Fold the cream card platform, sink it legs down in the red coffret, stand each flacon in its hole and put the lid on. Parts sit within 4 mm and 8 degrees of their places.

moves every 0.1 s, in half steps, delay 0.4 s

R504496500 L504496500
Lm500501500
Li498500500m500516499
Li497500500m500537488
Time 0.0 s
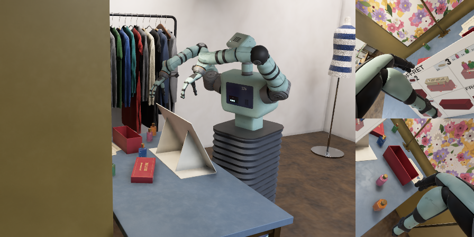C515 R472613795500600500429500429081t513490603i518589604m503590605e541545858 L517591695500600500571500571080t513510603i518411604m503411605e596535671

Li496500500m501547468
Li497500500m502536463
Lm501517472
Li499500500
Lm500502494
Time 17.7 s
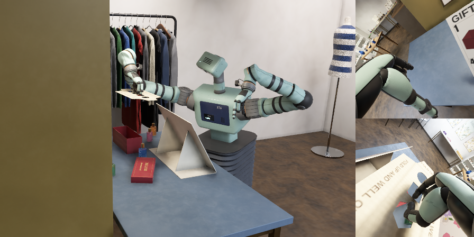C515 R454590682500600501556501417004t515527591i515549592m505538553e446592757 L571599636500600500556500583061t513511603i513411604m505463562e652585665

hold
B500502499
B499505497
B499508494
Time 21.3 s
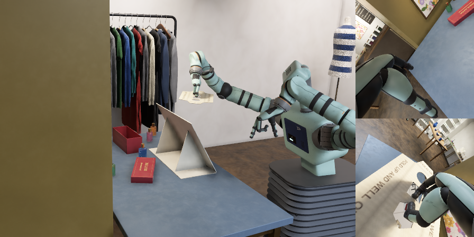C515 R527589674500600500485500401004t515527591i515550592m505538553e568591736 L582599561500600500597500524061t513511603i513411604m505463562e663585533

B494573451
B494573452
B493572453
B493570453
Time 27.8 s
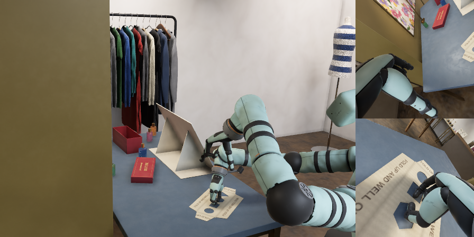C515 R545677574505600499449501414005t514526590i515551591m505538553e625637592 L531599493500600500582500443061t513511603i513411604m505463562e560585412

Ri500502501
hold
hold
hold
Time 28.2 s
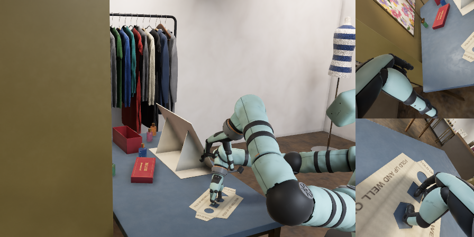C515 R545677574505600499449501414012t514522590i515555591m505538553e625637592 L531599493500600500582500443061t513511603i513411604m505463562e560585412

Ri499500501
R506498501
hold
Ri500499500
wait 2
R504480502
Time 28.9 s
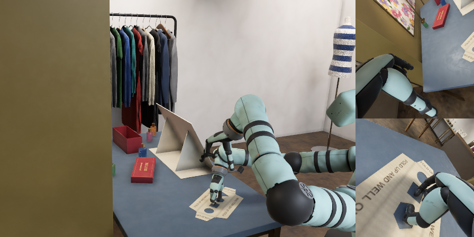C515 R545677574505600499449501414012t514522590i514556592m505538553e625637592 L531599493500600500582500443061t513511603i513411604m505463562e560585412

R506464505t500498500i499502500m500499502
R506470503m500500505
R506482503t500498500i500503500m500500506
R508488505t500497500i500504500m500500505
R508492505m500500505
R507494507502500502500t499496500i499505500
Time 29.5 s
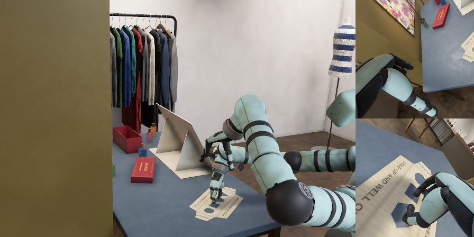C515 R545673574505600499448501414012t514522590i514555592m505537553e625635593 L531599493500600500582500443061t513511603i513411604m505463562e560585412

R507492507i499502500
R507494507t499495500i499505500m500500501
R507494507t500497500i500502500
R507494507500498500500t499494501i500506500
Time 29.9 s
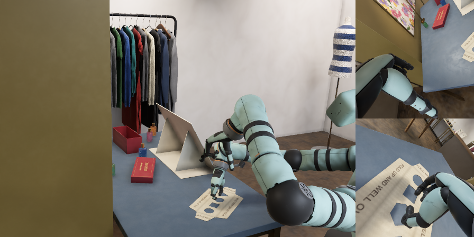C515 R546671575505600499448501414017t514519590i514560592m505537560e626635594 L531599493500600500582500443061t513511603i513411604m505463562e560585412

R507494507t500497500i500502500
R507494507502500502500t499494502i499506501
R507494507t500498500i500502500
R507494507t500494504i500506504
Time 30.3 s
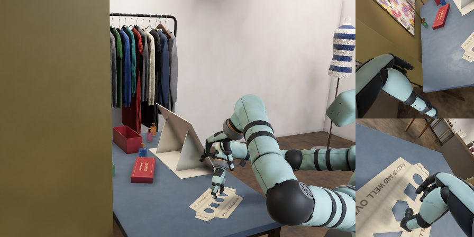C515 R547670577504600500448502414023t513515590i513564592m505537562e627635596 L531599493500600500582500443061t513511603i513411604m505463562e560585412

R507494507t500496503i500504503
R507496507t500494506i500506506
R507496507502498500500t500498502i500502502
R507494509t500495506i500505506
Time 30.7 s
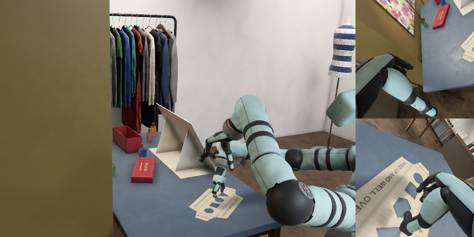C515 R547670578503600501449502414031t513509592i513569592m505537562e628635597 L531599493500600500582500443061t513511603i513411604m505463562e560585412

R507494509t500498503i500502503
R509494507t500495506i500503507
R509494507502500502500i500501502
R507494507t500494504i500505503
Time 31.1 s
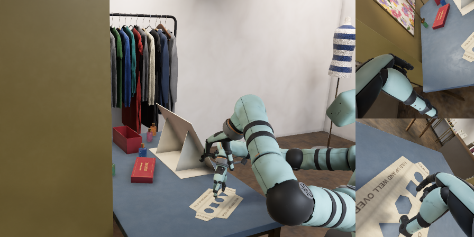C515 R548669580503600501450503414040t513504597i513575598m505537562e628635598 L531599493500600500582500443061t513511603i513411604m505463562e560585412

R507494507t500498502i500502501
R507494507t500495501i500506501
R507494507t500499500i500501501
R507494509502500502500t500494499i500505499
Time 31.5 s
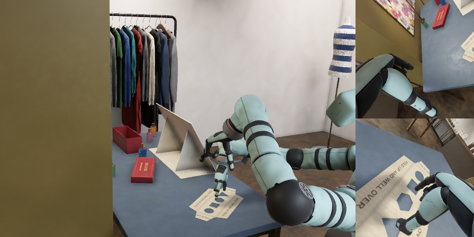C515 R549669582503600502450503414047t513499603i513580604m505537562e630635599 L531599493500600500582500443061t513511603i513411604m505463562e560585412

R507494507
R506496505
hold
hold
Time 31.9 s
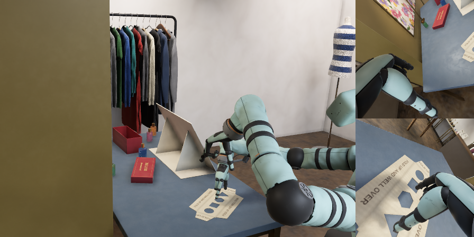C515 R550668583502600502450503414055t513494605i513586605m505537562e630635600 L531599493500600500582500443061t513511603i513411604m505463562e560585412

hold
L504496502502500500500
L508494517509500495500
L514492540519500486500
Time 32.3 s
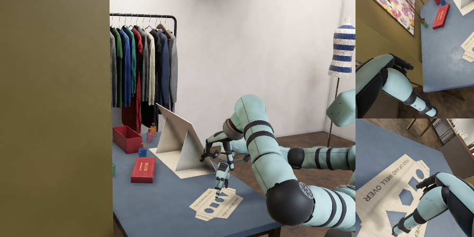C515 R551668584502600503450503414060t513490603i513588604m505537562e631635601 L531599493500600500582500443061t513511603i513411604m505463562e560585412

L524488567533500475500e482502524
L535480592546498462500e479502530
L548464609557496445500e474504540
L557442622567492426500e472508544
L560418624573486409500e471510547
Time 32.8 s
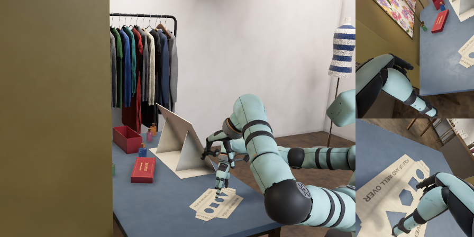C515 R551668584502600503450503414060t513490603i513588604m505537562e631635601 L533599497505600507582500443061t513511603i513411604m505463562e559586413

L555396618573484388500e471514551
L538376606571484370500e470518557
L510368589564484359500e472522560
L477374570556486353500e476522562
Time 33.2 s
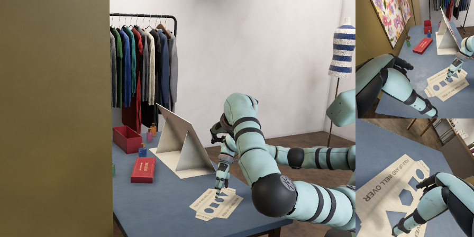C515 R551668584502600503450503414060t513490603i513588604m505537562e631635601 L543591522542578546582488444061t513511603i513411604m505463562e554586421

L451392554548490352500e478522558
L432418540541494361500e483520555
L423446531536496375500
L425470523528498392500
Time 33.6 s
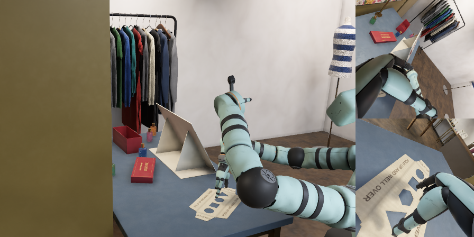C515 R551668584502600503450503414060t513490603i513588604m505537562e631635601 L552562546567489573558447438061t513511603i513411604m505463562e548588434

L440486516522498416500
L459496510515498443500
L478500504507498469500
hold
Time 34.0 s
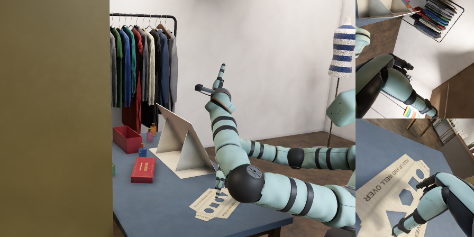C515 R551668584502600503450503414060t513490603i513588604m505537562e631635601 L535542556511421560496439421061t513511603i513411604m505463562e545592445

L504496500
hold
hold
hold
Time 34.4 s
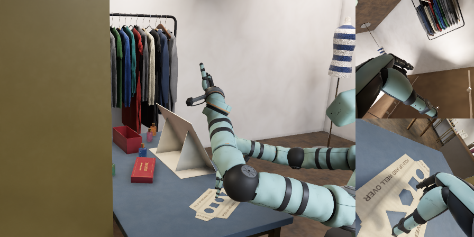C515 R551668584502600503450503414060t513490603i513588604m505537562e631635601 L524541558473418551472456414061t513511603i513411604m505463562e544593449

hold
L506494499
hold
hold
hold
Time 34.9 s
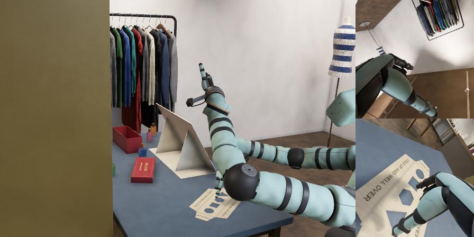C515 R551668584502600503450503414060t513490603i513588604m505537562e631635601 L524541558472418551472457414061t513511603i513411604m505463562e544593450

L502494500502500498500
L496490502505498492500
L485482505510494483500
L475470508515492473500
L463464511520488462500
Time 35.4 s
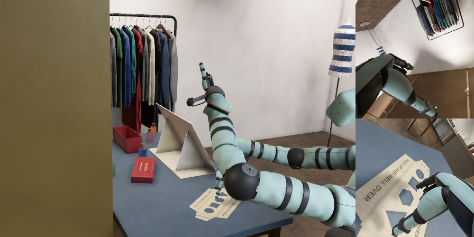C515 R551668584502600503450503414060t513490603i513588604m505537562e631635601 L524540558472418550472457414061t513511603i513411604m505463562e544592449

L455462512527484452500e505484553
L453460512534482443500e510476559
L453462508540480438500e516470566
L459468504546476434500e521466570
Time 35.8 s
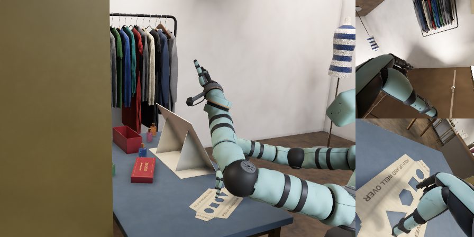C515 R551668584502600503450503414060t513490603i513588604m505537562e631635601 L518536559456420541470469410061t513511603i513411604m505463562e544592453

Re494496495 L470474497550472435500e531462577
L485482493554470435500e539462580
L503486486560468441500e547458579
L526488478561462450500e557454578
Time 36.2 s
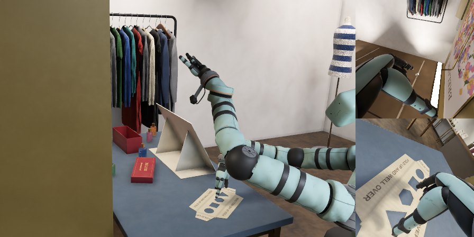C515 R551668584502600503450503414060t513490603i513588604m505537562e631635601 L505529561421441513478508403061t513511603i513411604m505463562e546586465

L534520483559464447500e557464574
L510620517553482427500e530508563
L492710545549494406500e507546553
L497748548542494400500e494562542
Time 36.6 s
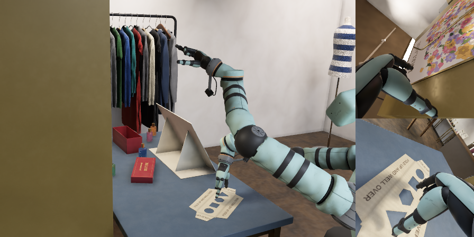C515 R551668584502600503450503414060t513490603i513588604m505537562e631634601 L502527558404485476513551415061t513511603i513411604m505463562e554577480

L514760542534498399500e478582524
L533756531528500400500e471592511
L550730519523500406500e470592497
L558688508520500416500e473582487
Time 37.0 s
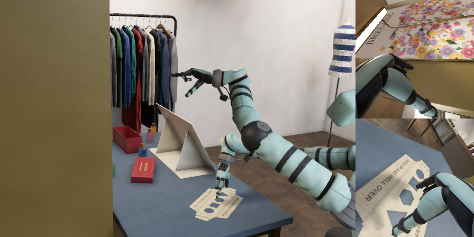C515 R551668585502600503450503414060t513490603i513588604m505537562e631635601 L504562563419551470558557441061t513511603i513411604m505463562e560578492

L554646499515498429500
L549602497511498445500
L537564495510498463500
L521530494506498480500
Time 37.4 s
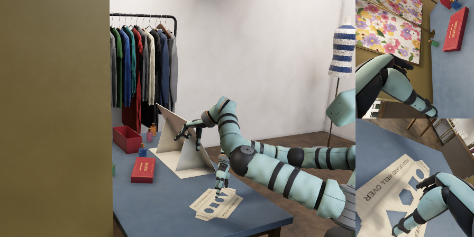C515 R551668585502600503450503414060t513490603i513588604m505537562e631634601 L514618570475596485585514449061t513511603i513411604m505463562e554597493

hold
L502498498500500498500
R502496498
L502496498
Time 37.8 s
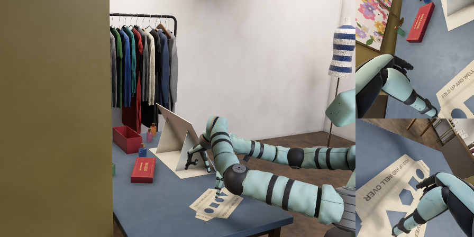C515 R551668584502600503450503414060t513490603i513588604m505537562e631635601 L524639570511599492586487451061t513511603i513411604m505463562e550610490

hold
hold
L500496496
hold
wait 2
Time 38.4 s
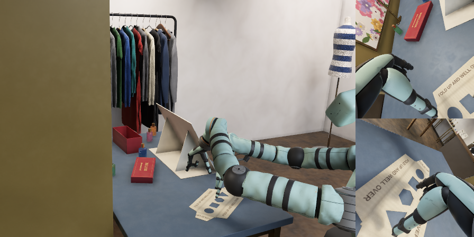C515 R551668584502600503450503414060t513490603i513588604m505537562e631635601 L524639570513599493586485451061t513511603i513411604m505463562e550611489

L502504498t500497501i500503501
L502512498t500489503i500511503m501500498
L502516496t500496501i500504501m501500500
L502518496t500491502i500509502m500500499
L502518498t500481502i500518502m500500498
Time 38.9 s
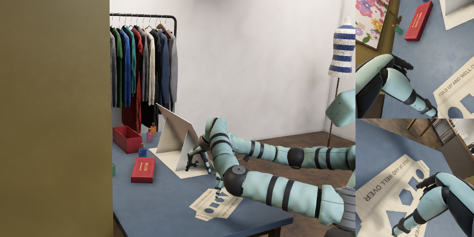C515 R551668584502600503450503414060t513490603i513588604m505537562e631635601 L524639570513599493586485451061t513511603i513411604m505463562e550611489

L504516498t500499499i500502498m500500501
L504516498t500503496i500497495
L502516496t500507495i500493493
L502516496t500499494i500499495
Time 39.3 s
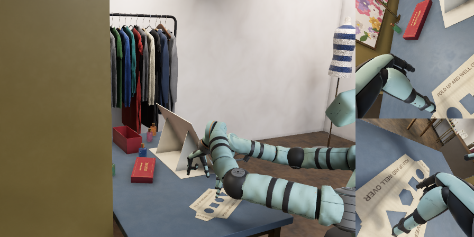C515 R551668584502600503450503414060t513490603i513588604m505537562e631635601 L524643569513599492586485451050t513503605i513418606m505463562e549613488

L502516498t500492500i500508500m500500499
L502516498t500501499i500501498m499500500
L502516498t500498494i500502494
L502516498
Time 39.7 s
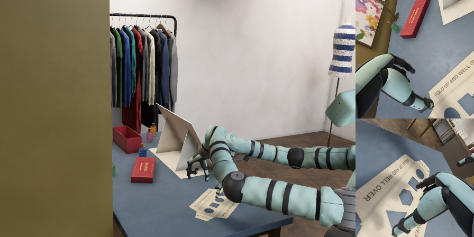C515 R551668584502600503450503414060t513490603i513588604m505537562e631635601 L524648569513599492586485451043t513499603i513423603m505464562e549615488

L502516498t500498494i500502494
L504516498t500497494i500504495m501500500
L504516496t500496495i500504496
L502514496t500496496i500504498
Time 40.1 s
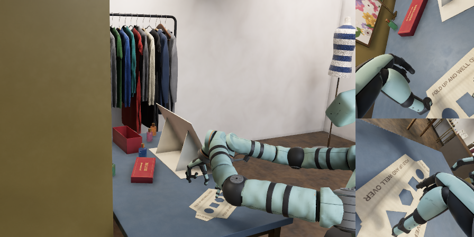C515 R551668584502600503450503414060t513490603i513588604m505537562e631635601 L524652569513599492586485451038t513496601i513427599m505464562e549618488

L502516498t500495498i500501499
L502526498t500493499i501506499m500500499
L502538498t500498500i500502500m499500500
L502542498t500496500i500504500m500500499
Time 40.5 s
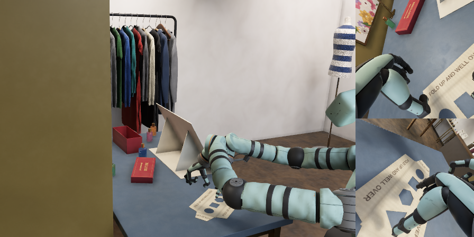C515 R551668584502600503450503414060t513490603i513588604m505537562e631635601 L524657569513599492586485451032t513492592i513431592m505463562e549620487

L502538498t500501500i499499501m500500501
L502524498
hold
Li500499500
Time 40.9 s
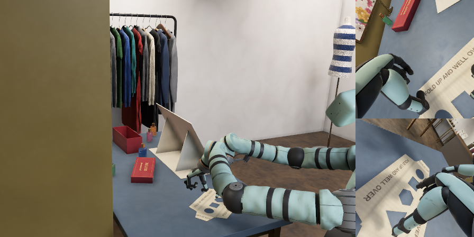C515 R551668584502600503450503414060t513490603i513588604m505537562e631635601 L524663569513599492586485451024t513486590i514436591m505463562e550624487

hold
R502498498 L502498496500500498500
R502508498500498500500 L502510496
R500520498500496498500 L500522496
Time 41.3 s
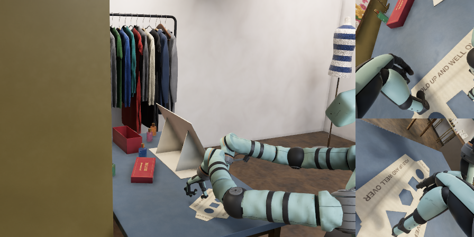C515 R551668584502600503450503414060t513490603i513588604m505537562e631635601 L524669570513599493586485451025t513487590i513435592m505463563e550627487

R500522498 L502526498
R502518498 L502522498
R504518498 L504512496
R504516498
R502512498i501500500 L502498498
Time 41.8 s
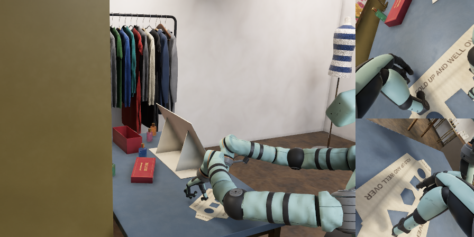C515 R551671584502600503451504413060t513490603i513588604m505537562e631635600 L524672569514599492586484451025t513487590i513434592m505463563e550629486

R500512498
hold
Ri502499501
hold
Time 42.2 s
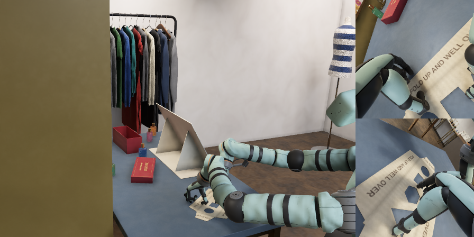C515 R551674584502600502451503413061t513490603i512590603m505537562e631637599 L525676569513599493586485451025t513487590i513434591m505463563e551631486

hold
R502510498 L498498500i500499500
Ri502498501 L496498500
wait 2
Ri502497501 L500498498500498500500
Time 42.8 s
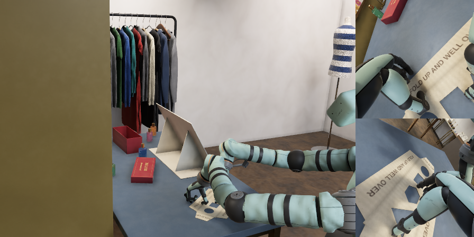C515 R551674584501600501451502413062t513489603i512590603m505537562e631637599 L525676569513599493586485451025t513487590i513435591m505463563e551631487

hold
R502514498
R502518498 Li499499501
R502522498t500501500i502497502
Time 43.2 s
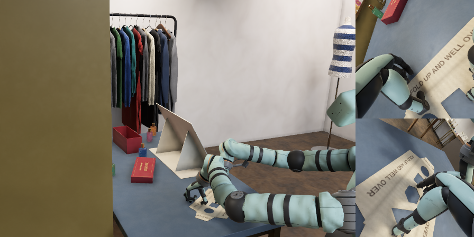C515 R551674584501600501451502413062t513489603i512590603m505537562e631637599 L524676569513599493586485451025t513487590i513434591m505463563e551631487

R502524498
R502526498 L498500500
R502528498i503496502 Li500501500
Rt501503500
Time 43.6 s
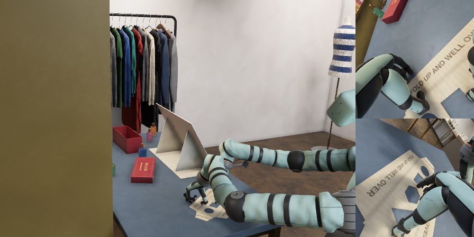C515 R551674584501600501451502413062t513489603i513590603m505537562e631638599 L524676569513599493586485452025t513487590i513434591m505463563e551631487

R502528500i503495502
Rt501504500
Rt501505501i503495502 Li500500499
Rt501506501
